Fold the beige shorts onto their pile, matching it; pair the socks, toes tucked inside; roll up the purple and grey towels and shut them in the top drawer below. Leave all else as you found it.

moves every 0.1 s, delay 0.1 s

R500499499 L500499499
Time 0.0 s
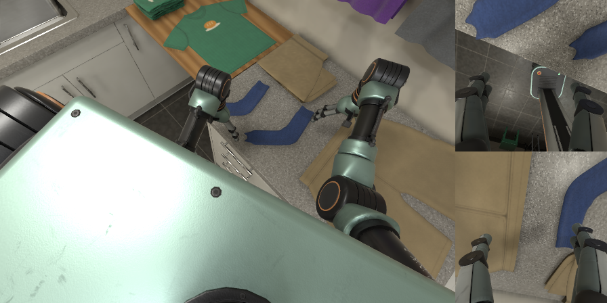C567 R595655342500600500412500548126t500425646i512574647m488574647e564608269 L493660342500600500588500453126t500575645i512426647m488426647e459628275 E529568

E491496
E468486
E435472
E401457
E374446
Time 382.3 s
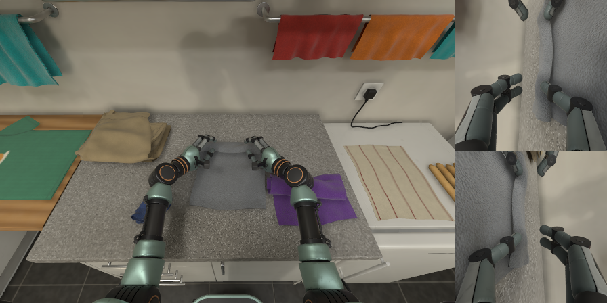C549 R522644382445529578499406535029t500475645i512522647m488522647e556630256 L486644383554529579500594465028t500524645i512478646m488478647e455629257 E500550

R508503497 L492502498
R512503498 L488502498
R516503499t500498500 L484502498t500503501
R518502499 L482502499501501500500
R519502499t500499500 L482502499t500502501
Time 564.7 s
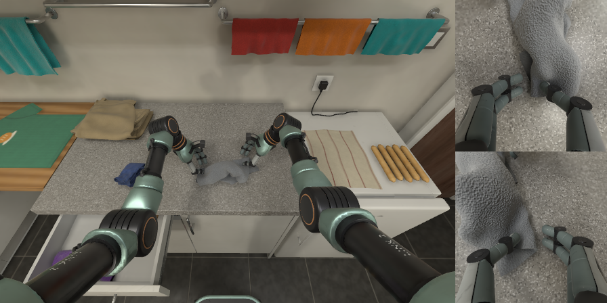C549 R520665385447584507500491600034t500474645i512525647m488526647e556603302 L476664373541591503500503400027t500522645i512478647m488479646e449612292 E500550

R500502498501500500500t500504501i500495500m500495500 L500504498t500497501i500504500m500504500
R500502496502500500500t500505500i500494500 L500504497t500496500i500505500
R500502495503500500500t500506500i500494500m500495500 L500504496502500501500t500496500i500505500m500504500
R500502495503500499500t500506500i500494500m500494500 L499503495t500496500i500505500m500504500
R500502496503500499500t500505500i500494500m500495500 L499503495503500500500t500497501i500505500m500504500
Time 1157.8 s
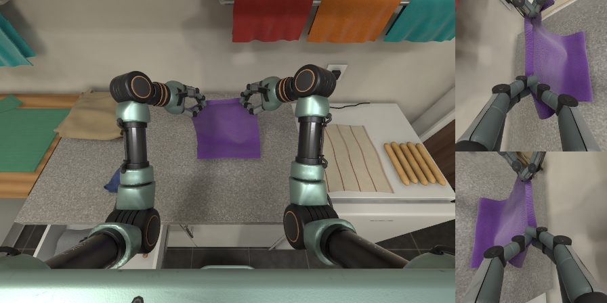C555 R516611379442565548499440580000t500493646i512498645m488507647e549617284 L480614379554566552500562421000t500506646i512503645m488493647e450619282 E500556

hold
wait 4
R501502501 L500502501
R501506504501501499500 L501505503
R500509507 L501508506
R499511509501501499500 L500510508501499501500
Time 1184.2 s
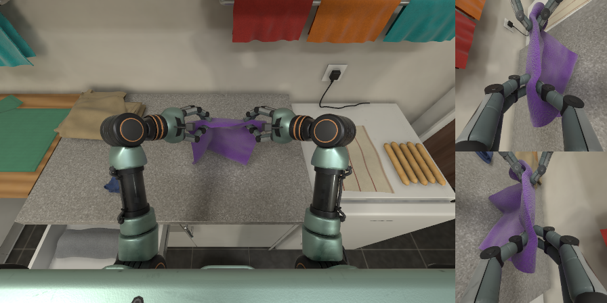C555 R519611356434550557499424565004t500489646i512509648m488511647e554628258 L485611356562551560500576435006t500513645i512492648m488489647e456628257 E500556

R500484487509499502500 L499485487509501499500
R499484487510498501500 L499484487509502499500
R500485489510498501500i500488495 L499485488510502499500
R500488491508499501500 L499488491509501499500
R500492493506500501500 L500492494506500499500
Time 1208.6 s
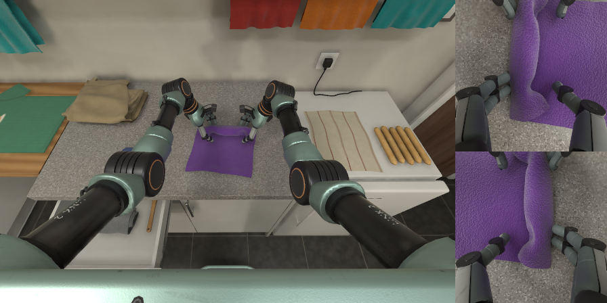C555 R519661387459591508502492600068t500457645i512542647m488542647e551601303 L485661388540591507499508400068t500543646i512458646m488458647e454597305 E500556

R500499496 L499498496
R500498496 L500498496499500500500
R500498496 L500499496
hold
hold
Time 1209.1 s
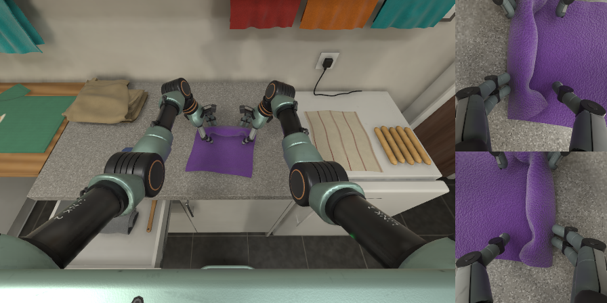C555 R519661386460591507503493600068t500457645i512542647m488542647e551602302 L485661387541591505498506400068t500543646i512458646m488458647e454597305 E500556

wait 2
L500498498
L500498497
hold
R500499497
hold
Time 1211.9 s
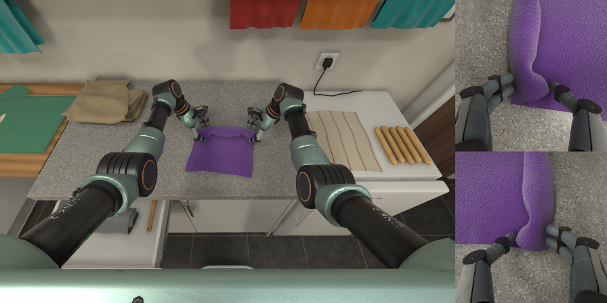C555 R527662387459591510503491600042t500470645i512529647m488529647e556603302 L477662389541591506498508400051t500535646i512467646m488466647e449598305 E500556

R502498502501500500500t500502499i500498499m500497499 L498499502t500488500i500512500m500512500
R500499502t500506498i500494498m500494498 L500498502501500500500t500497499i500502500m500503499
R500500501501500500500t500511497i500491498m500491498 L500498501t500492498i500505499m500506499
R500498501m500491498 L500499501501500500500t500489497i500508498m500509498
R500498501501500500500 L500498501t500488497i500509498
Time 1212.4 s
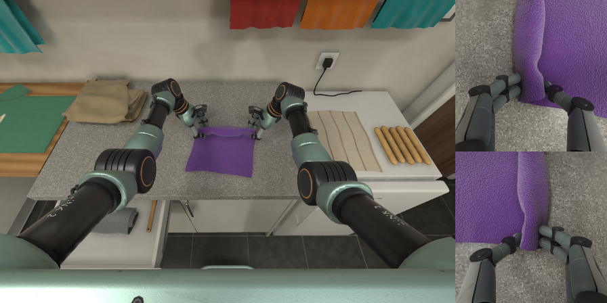C555 R527662389459591511503489599015t500485643i512517645m488516645e556602303 L477663391541591508498510400021t500518644i512480645m488480646e449596307 E500556

R500498502501500500500t500506499i500495499m500495499 L500498501501500500500i500507499m500507499
R501499501501500500500 L500498501t500495499i500505499m500505499
R501499502502500500500t500503500i500497500 L500498501501500500500t500499501i500502500m500503500
R500499502t500500501i500499500m500498500 L500498501t500501501m500501500
R500498501502500500500t500499501i500500501m500499501 L500499501501500500500t500502501i500500501m500500501
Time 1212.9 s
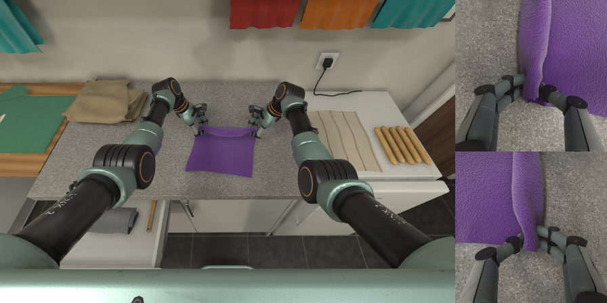C555 R527663391459590513503487599011t500486644i512515645m488515645e556601304 L477662392541591509497511401013t500514644i512484645m488484645e449594308 E500556

R500498501t500499501 L500498501502500500500i500500501
Ri500500501m500500501 L500498501t500502501i500499501m500499501
R500498500t500499500 L500498500501500500500
L501498500
hold
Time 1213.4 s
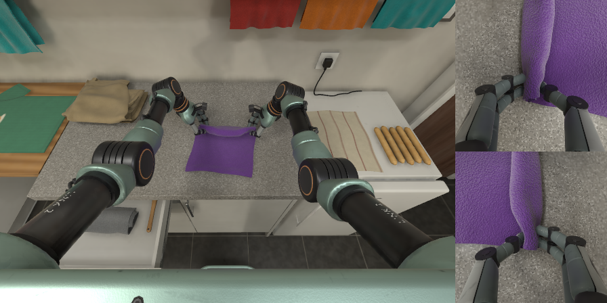C555 R527662392459590514503486599014t500484645i512515646m488515647e556600304 L477662394541591510497512401017t500517645i512483646m488483646e449592309 E500556

Rt500500501 L500498498
hold
hold
hold
Rm500499500
hold
Lt500501501
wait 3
R500498497t500498500i500502500m500501500 L500498495t500501500i500498500m500498500
R500498495t500490501i500510501m500510501 L500498494t500509501i500491501m500491501
R500498494t500482500i500518500m500519500 L500498494t500517500i500483500m500483500
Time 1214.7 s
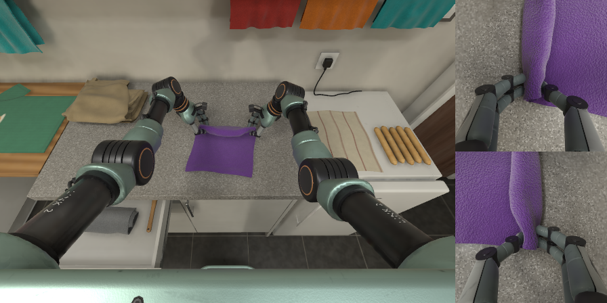C555 R527662392459590514503486599016t500483646i512516646m488516647e556601303 L477662393541591510497512401019t500519646i512482646m488482647e449594308 E500556

R500498496499500500500t500481500i500519500m500520500 L500497495499500500500t500518500i500482500m500483500
R500498497498500500500
R500498497498500500500 L500498497498500500500i500494500
R500498497498500500500 L500498496
R500498497 L500497495499500500500
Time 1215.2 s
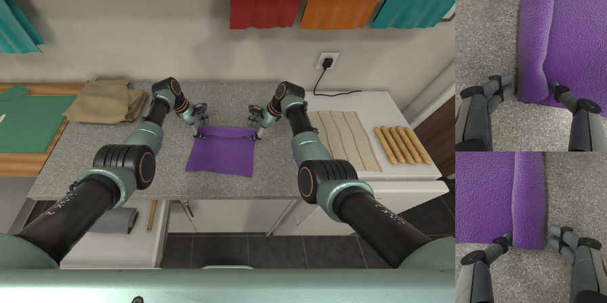C555 R527662390459591511503489599057t500462646i512536647m488537647e556601304 L477662392541591508497510401057t500538646i512464646m488464647e449594308 E500556

R500497496499500500500 L500498495499500500500
R500498495498500500500 L500498495
R500498496 L500498496499500500500
R500498496499500500500 L500498496
R500499496 L500497496499500500500
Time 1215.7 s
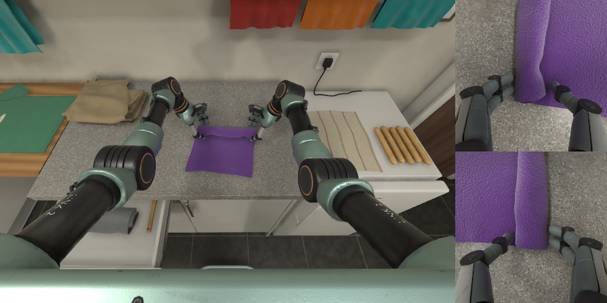C555 R527662389459591509503491600058t500462646i512537647m488537647e556601304 L477662391541591507497508400057t500538646i512464647m488464647e449594308 E500556

R500498495499500500500 L500498494
R500498495
R500498496
R500498497
hold
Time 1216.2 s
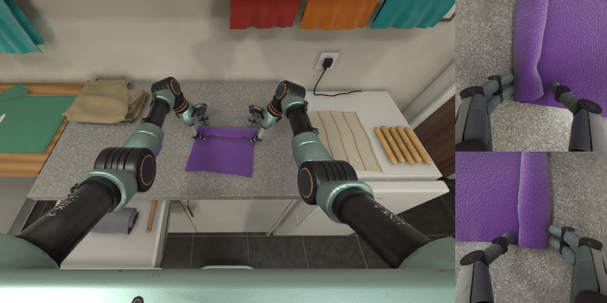C555 R527661388459591508503492600058t500462646i512537647m488537647e556602303 L477661390541591506497508400057t500538646i512464647m488464647e449595307 E500556

hold
hold
R500494499 L499494498
R500489499 L499489498
R499484498 L500484498
R498482497501500501500 L500481497501501499500
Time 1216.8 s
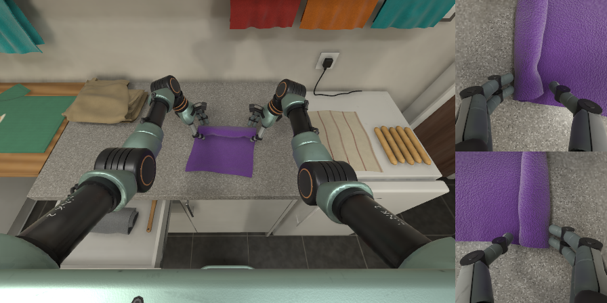C555 R527659388459591508503492600058t500462646i512537647m488537647e556602303 L476659390541591506498508400057t500538646i512464647m488464647e449596306 E500556

R496481495502501502500 L500480495502501498500
R495482492503501503500 L500482492503501498500
R492485488503501503500 L500485489503501498500
R491489485502500503500 L500489486502502497500
R490493483501500503500 L500493484
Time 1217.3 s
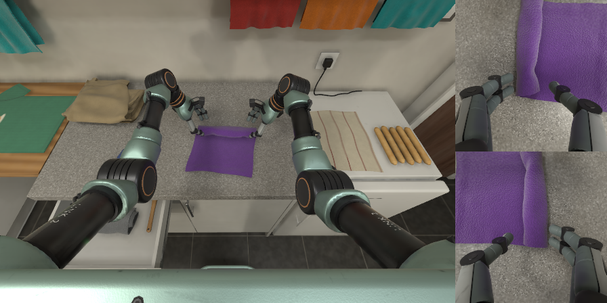C555 R524650384456589512505488599058t500462646i512537647m488537647e554608297 L477650387543590509496512401057t500538646i512464647m488464647e448603301 E500556

R491496482501500502500 L500496483500501498500
R492498481500501502500 L501498483500501498500
R493498480 L501499482
R494498480500500501500 L501499482500501499500
R494499480500500501500 L501498482
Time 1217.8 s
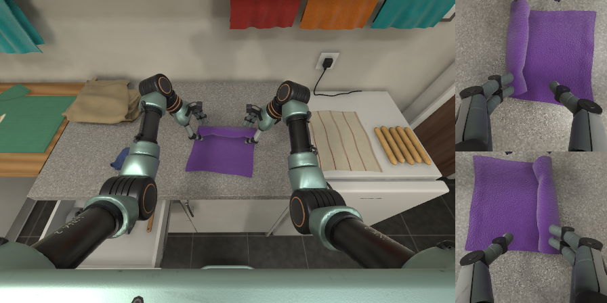C555 R520649376453587513506488599058t500462646i512537647m488537647e551614288 L477649379546588509495513401057t500538646i512464647m488464647e449610294 E500556

R495500484 L501499485500501499500
R497499489500500501500 L501499489
R498499494
hold
hold
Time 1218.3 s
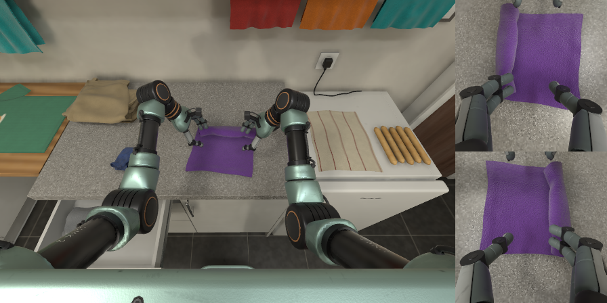C555 R518649370452587514506488599058t500462646i512537647m488537647e550617284 L477649374547588508494513401057t500538646i512464647m488464647e449613290 E500556

L500499499
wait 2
L500499499
hold
L500499500
hold
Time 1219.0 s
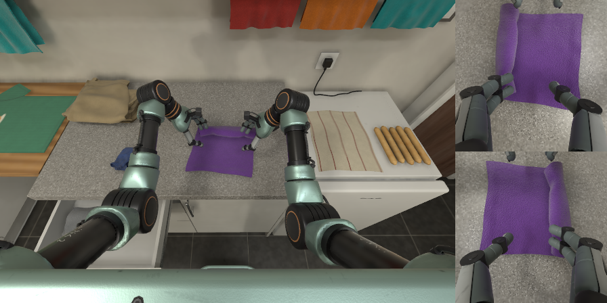C555 R518649370452587513506488599058t500462646i512537647m488537647e550617284 L477649374547588508494513401057t500538646i512464647m488464647e449613291 E500556

L500499499
hold
B496500500
B485501499
B472503499
B468503499
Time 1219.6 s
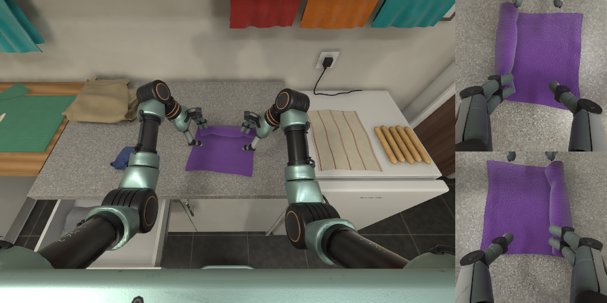C555 R518650369452587513506489599058t500462646i512537647m488537647e549617280 L477650373547588508494512401057t500538646i512464647m488464647e448613286 E500556

B476502499
hold
L501503506499500500500
hold
hold
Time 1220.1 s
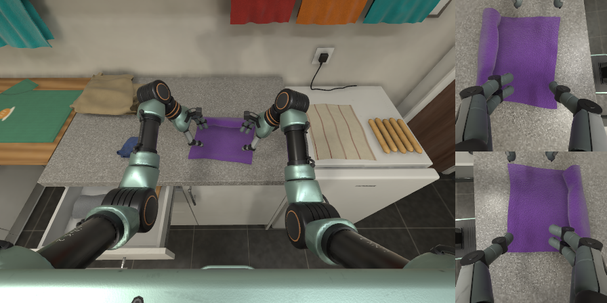C555 R518649370452587513506488599058t500462646i512537647m488537647e550617285 L477649374547588508494512401057t500538646i512464647m488464647e448613291 E500556

hold
hold
hold
hold
hold
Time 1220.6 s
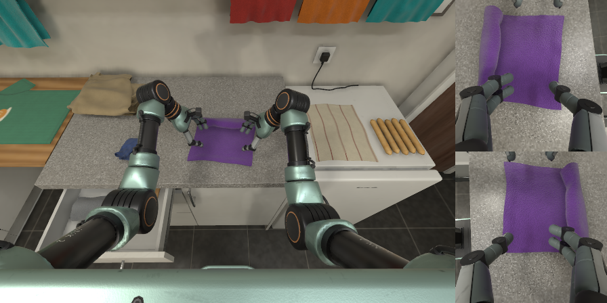C555 R518649370452587514506488599058t500462646i512537647m488537647e550617285 L477649374547588508494513401057t500538646i512464647m488464647e449613292 E500556

hold
R498500496500500501500t500504500i500497500m500496500 L500500496t500496500i500503500m500503500
R496501489500500502500t500505500i500495500m500495500 L500500490t500495500i500505500m500505500
R494502485499499504500t500505500m500495500 L500502485t500495500i500505500m500505500
R493504484498498506500t500506500i500495500m500494500 L500504484500501499500t500494500i500505500m500505500
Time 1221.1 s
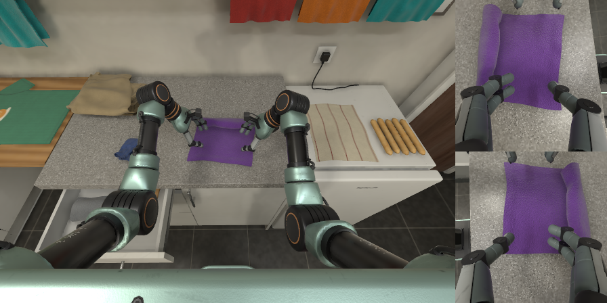C555 R517650367450586513506488599051t500466646i512534647m488534647e549618281 L477650372547588508494512401051t500534646i512466647m488467647e449615288 E500556

R493505484498498507500t500506500i500495500m500494500 L500506485t500494500i500505500m500505500
R494507484498499507500i500495500 L500506486t500498500i500501500m500501500
R495508484499499506500t500504499i500497500m500497499 L500507485499500499500t500495498i500504499m500504499
R496510484499499505500t500501500i500498500 L500509484499501499500t500499500i500503500m500502500
R498512485 L499511485t500495499m500503499
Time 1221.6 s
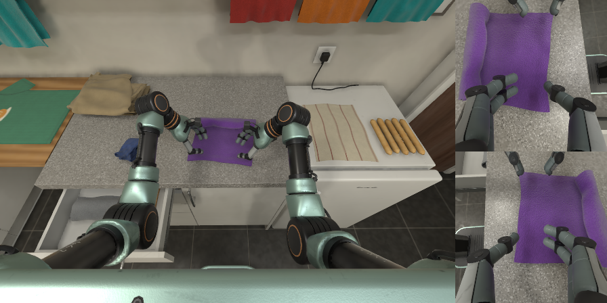C555 R514653360441580509504492600038t500473645i512528647m488527647e551622275 L477653364549587507493512401039t500528645i512472646m488472646e448619281 E500556

R499512488500500502500 L500512488t500492498i500505499m500506499
R500511492 L500512492t500501500i500500501m500501500
R500508496 L501509496i500499500m500499501
R500505499
L500501499
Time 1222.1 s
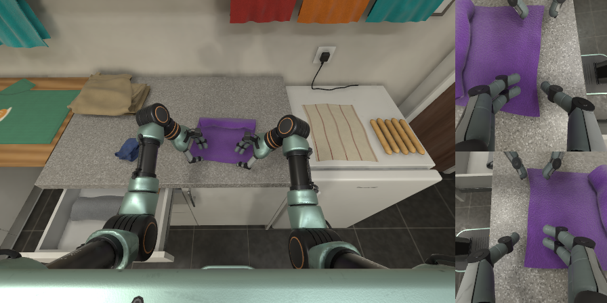C555 R513659356439579509505492600038t500472646i512527647m488527646e551624272 L477659360549587506492511401036t500527645i512474647m488474647e449621278 E500556

hold
hold
R501500499501500500500 L500500499500499500500
R501503499503500500500 L500503499
R501506499504501500500 L500506499500499500500
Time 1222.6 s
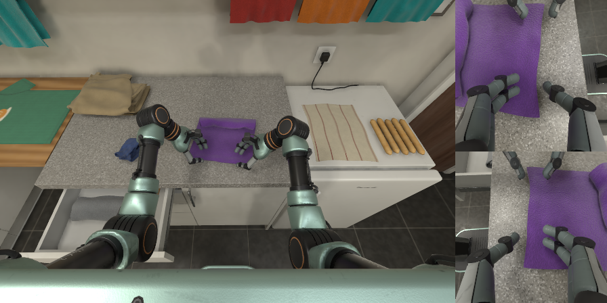C555 R514660356439578509505492600038t500472646i512527647m488527646e552624271 L477660360549587507493511401037t500528645i512473646m488474647e449621278 E500556

R501508499505501501500 L500508499500499500500
R501508499 L500508499
R501508499502500500500 L500508499
R500506500 L500506499
R500505499 L500505499
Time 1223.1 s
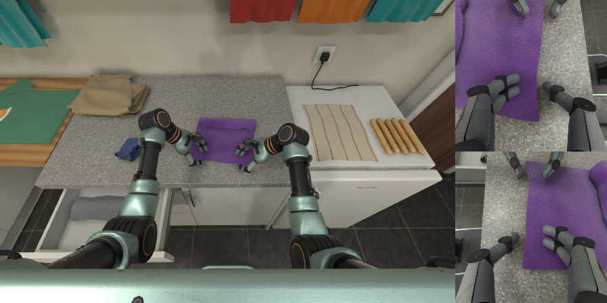C555 R514664356438577514505486599038t500472646i512527647m488527646e552625268 L477664360549587507494511401037t500528645i512473646m488474647e448622277 E500556

hold
R500503499m500500501
Rt500499500
Lt500501501
Rt500504500i500496500m500496500 Lt500497501i500504500m500504500
R500502500501500499500i500495500m500495500 L500502500501500500500t500496500m500505500
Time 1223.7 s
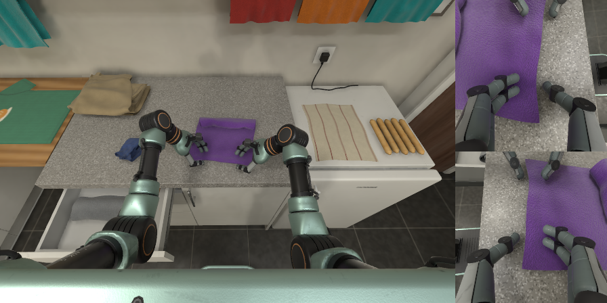C555 R514664357438577514505486599036t500473645i512526647m488526647e552625269 L477664361549587507494511401036t500527645i512474646m488473647e448622278 E500556

R500502502502500499500t500505500i500495500m500495500 L500502502t500495500i500504500m500505500
R500502502502500500500t500505500i500495500m500494500 L500502503502500500500t500495500i500504500m500506500
R500502502502500500500t500505500i500495500m500494500 L500502503502500500500t500495500i500504500m500505500
R500502502503500500500t500505500i500495500m500495500 L500502502503500500500t500495500i500504500m500505500
R500502502504500500500t500505500i500495500m500495500 L500502502503500500500t500495500i500504500m500505500
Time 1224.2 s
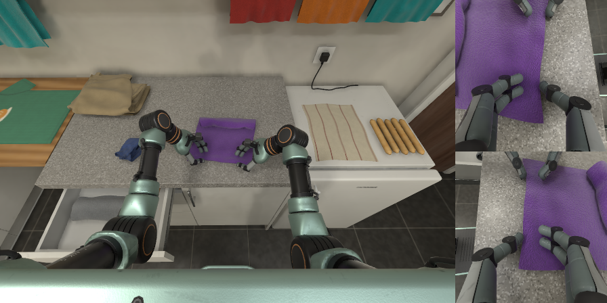C555 R514664358438577518505481598021t500481645i512519647m488520647e552625268 L477664362549586510494515401023t500520645i512480646m488481647e448622277 E500556

R500502501504500500500t500505500i500495500m500495500 L500502502503499500500t500495500i500504500m500505500
R500502501504500500500t500505500i500495500m500495500 L500502502504499500500t500495500i500504500m500505500
R500502502t500504500i500495500m500495500 L500502501505500500500t500495500i500504500m500505500
R500501502t500504500i500495500m500495500 L500502502505500500500t500496500i500504500m500505500
R500501503500500499500t500504500i500495500m500495500 L500502502504500500500t500496500i500504500m500505500
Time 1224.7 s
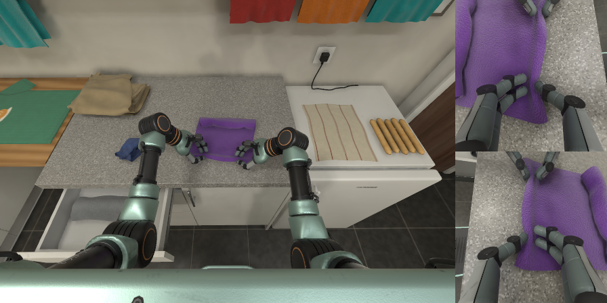C555 R514664360438575522506476597008t500487645i512512647m488513646e552626267 L477665364549585517494522403009t500513645i512486646m488488646e448623275 E500556

R500501502t500505500i500495500m500496500 L500501502t500496500i500504500m500504500
R500501501t500505500i500495500m500496500 L500501501t500496500i500504500m500504500
Rt500505500i500495500m500496501 Lt500496500i500505500m500504500
Rt500506500i500494500 Lt500495500i500505500
Rt500502499i500493499m500500501 Lt500495500i500505500m500504500
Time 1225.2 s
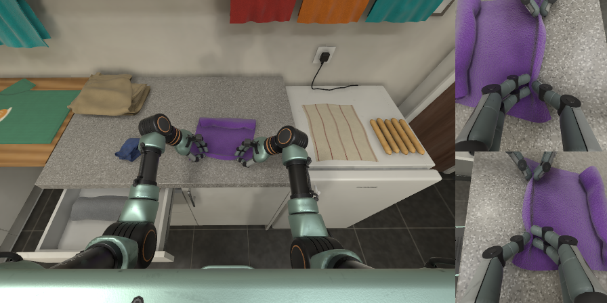C555 R514664361439576523505475597000t500491647i512506648m488509647e552625268 L477664365549585519494524403000t500509646i512492647m488492646e448623275 E500556

R500502499t500507497i500495498m500496499 Lt500494499i500505500m500500501
Rt500514493i500491495m500490496 Lt500499499i500505500
Rt500519491i500488494m500486494 Li500506500
Rt500520490i500487494m500485494 Lt500493497i500504498m500504498
Ri500488494 Lt500486494i500507496m500509496
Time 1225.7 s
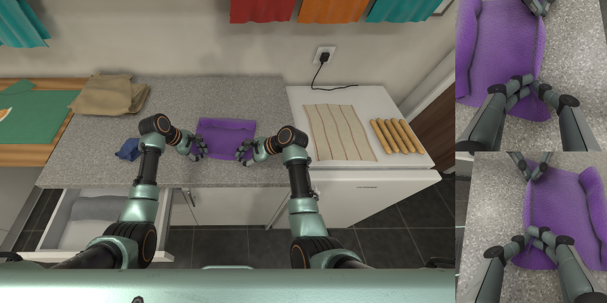C555 R514664361439576523505475597000t500494646i512500645m488509647e552625268 L477664365549585519495525403000t500509647i512496648m488492647e448623275 E500556

R500499499 L500499499t500480490i500511493m500513494
R500496499 L500496500t500481490i500512493
R500492500 L500492500
R500488501 L500488501i500508496
R501486501502500500500 L500486501502500499500t500483491
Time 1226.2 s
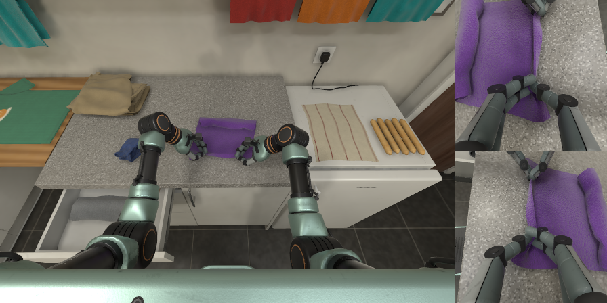C555 R514661361439576522505476597000t500494646i512499645m488509647e552625268 L478661365549585518495524403000t500506646i512499645m488493647e449622275 E500556

R501487501503499501500 L500486501504500499500
R501488502504499501500 L499487502505500499500
R501487504504500500500 L500487503504501499500
R501488505504500500500 L500488504504501499500
R500488505503499500500 L500488505504500499500
